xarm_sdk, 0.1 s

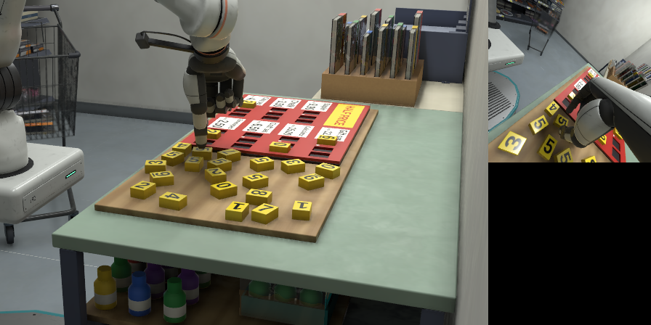R 532 11 924, 0 4 -100, -24 97 4, 19, tips 21 38 176, 23 94 177, 7 62 105, -14 57 94, -30 56 85. Base. Camera 950 -1244 1319, -24 91 -33, 96 26 2
arm.set_servo_cartesian([532.2, 10.7, 923.9, 177.9, 0.2, -166.3])
arm.set_gripper_position(118)
arm.move_thumb(21.3, 37.8, 176.5)
arm.move_index(23.4, 94.2, 177.5)
arm.move_middle(7.3, 61.9, 105.4)
arm.move_ring(-13.9, 57.0, 93.7)
arm.move_little(-29.9, 55.6, 84.9)
base.move(0.0, 0.0, 0.0)

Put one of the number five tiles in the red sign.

arm.set_servo_cartesian([532.1, 10.8, 924.0, 178.1, 0.3, -166.3])
arm.set_gripper_position(122)
arm.move_thumb(21.5, 37.4, 176.5)
arm.move_index(23.4, 94.3, 178.5)
arm.move_middle(7.0, 61.8, 105.3)
arm.move_ring(-14.0, 56.9, 93.6)
arm.move_little(-29.5, 55.6, 85.1)
base.move(-0.1, 0.0, 0.0)
